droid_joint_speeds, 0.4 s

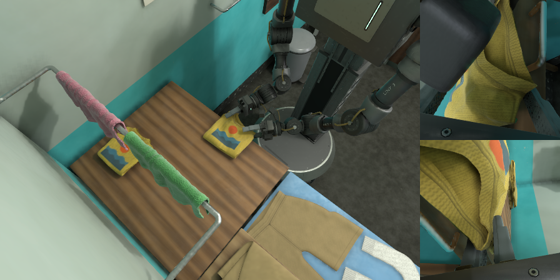R joints -7 5 -48 73 63 3 -72, 436 -195 770, 94 -27 -19, 20 2 98, 9. L joints 22 2 -110 50 57 -5 -29, 436 -82 757, 78 -61 -15, -20 -2 -98, 90. Torso joints 850. Base. Camera 957 272 1882, -30 -35 -89, -73 68 -2

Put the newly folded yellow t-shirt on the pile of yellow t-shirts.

[0.00, 0.00, 0.00, 0.00, 0.00, 0.00, 0.00, 0.96, 0.03, 0.01, 0.00, 0.04, -0.03, -0.04, -0.02, 0.18, 0.000, 0.000, 0.000, 0.000]
